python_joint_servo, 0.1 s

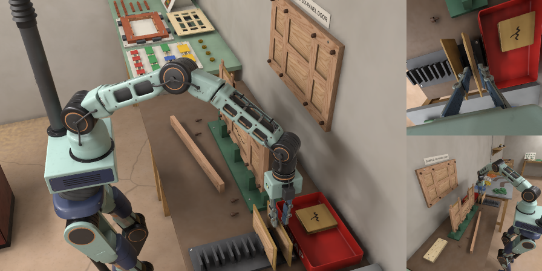R joints 21 60 -21 64 19 59 -135, 573 -343 912, 0 -3 -100, 100 6 0, 24. Torso joints 409. Base. Camera 199 -1180 1953, 14 77 -62, 98 -21 -5
arm.servo_j([0.368, 1.040, -0.363, 1.113, 0.336, 1.032, -2.358])
arm.gripper.move(0.024)
torso.move(0.409)
base.move(0.000, 0.000, 0.000)

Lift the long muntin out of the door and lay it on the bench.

arm.servo_j([0.367, 1.033, -0.363, 1.113, 0.334, 1.039, -2.357])
